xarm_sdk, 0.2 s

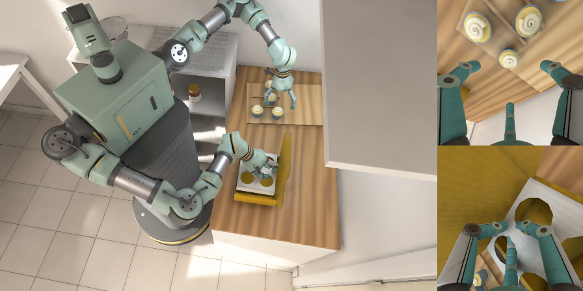R 495 218 125, 60 30 -74, -66 -34 -67, 8, tips 0 -12 142, 9 8 144, -8 8 144. L 347 541 146, 16 1 -99, -30 95 -4, 113, tips 0 65 147, 55 -32 147, -56 -32 147. Base. Camera 602 -230 1099, -31 38 -87, 79 61 -2
right.set_servo_cartesian([495.1, 217.5, 124.8, -137.9, -0.7, -63.1])
right.set_gripper_position(50)
right.move_thumb(0.0, -12.4, 142.4)
right.move_index(9.5, 8.4, 144.3)
right.move_middle(-8.0, 8.2, 143.9)
left.set_servo_cartesian([346.8, 540.6, 146.3, -177.5, 8.9, -162.4])
left.set_gripper_position(674)
left.move_thumb(0.0, 64.9, 147.0)
left.move_index(55.4, -32.0, 147.0)
left.move_middle(-55.5, -32.1, 146.9)
base.move(0.0, 0.0, 0.0)

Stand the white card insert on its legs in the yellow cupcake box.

right.set_servo_cartesian([503.8, 223.1, 101.0, -137.9, -0.6, -62.9])
right.set_gripper_position(3)
right.move_thumb(0.0, -7.5, 140.4)
right.move_index(5.7, 2.5, 140.9)
right.move_middle(-3.8, 1.2, 139.9)
left.set_servo_cartesian([346.9, 540.5, 146.2, -177.5, 8.9, -162.4])
left.set_gripper_position(581)
left.move_thumb(0.0, 60.0, 147.0)
left.move_index(46.5, -27.0, 147.0)
left.move_middle(-45.5, -26.1, 146.9)
base.move(0.1, 0.1, 0.0)
